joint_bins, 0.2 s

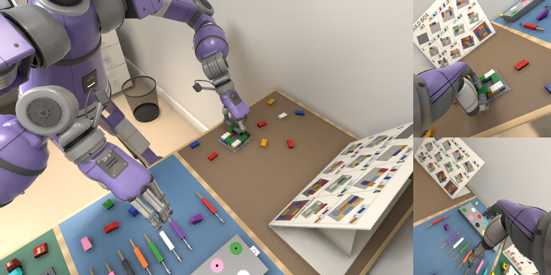R joints 69 62 -34 143 -129 97 -119, 419 -206 225, 0 0 -100, 100 0 0, 96, tips 15 -12 123, 21 106 124, 4 106 125, -13 107 122. L joints 39 65 -42 128 26 -54 45, 409 216 27, 0 0 -100, -96 28 0, 4, tips 18 -32 107, 19 -59 109, 7 -45 63, -10 -42 56. Torso joints 404. Base. Camera 658 -331 655, -37 55 -75, 85 52 -4

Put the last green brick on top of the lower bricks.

128 128 128 128 128 128 128 255 128 128 128 128 128 128 128 128 128 128 128 128 123 124 129 125 122 129 135 0 128 128 128 128 128 128 128 128 128 128 128 128 128 128 128 128
